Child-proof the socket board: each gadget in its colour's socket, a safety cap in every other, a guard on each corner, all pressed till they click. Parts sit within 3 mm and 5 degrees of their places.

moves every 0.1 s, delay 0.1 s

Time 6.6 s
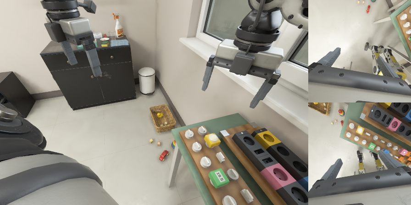C542 R548555318500600500581500441110e585517261 L449546340500600500581500441110e392507295 E536542

L501500500 B501500439
B500500433
L501500500 B500500428
B500500425
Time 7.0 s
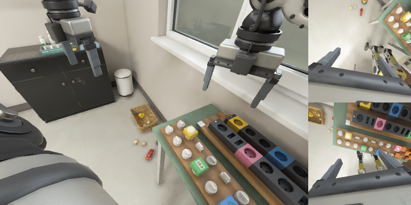C542 R548555318500600500581500441110e585517262 L449546340500600500581500441110e391507294 E536542

R500500499 B500500425
B500500426
L500500500 B500500429
B500500434
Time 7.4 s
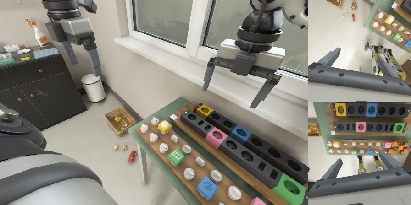C542 R548555318500600500581500441110e585517262 L449546340500600500581500441110e391507294 E536542

B500500441
L499500500 B500500449
B500500459
R499500501 B500500471
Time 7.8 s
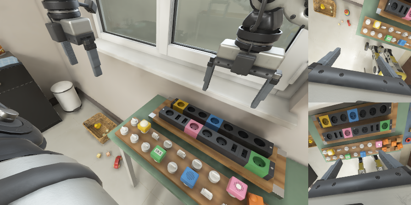C542 R548555318500600500581500441110e586517261 L449546340500600500581500441110e392507295 E536542

L499500500 B500500483
L498500499 B500500493
R499500500
L500500500
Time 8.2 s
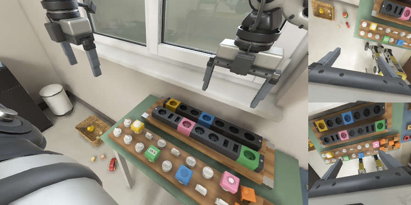C542 R548555318500600500581500441110e586517259 L449546340500600500581500441110e393507296 E536542

hold
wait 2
E497501
E479506
E449515
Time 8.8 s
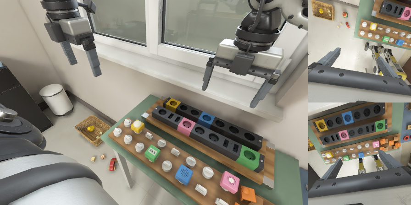C542 R548555318500600500581500442110e586517260 L448546340500600500581500442110e393507296 E536542

E417524
E398529
E397529
E416524
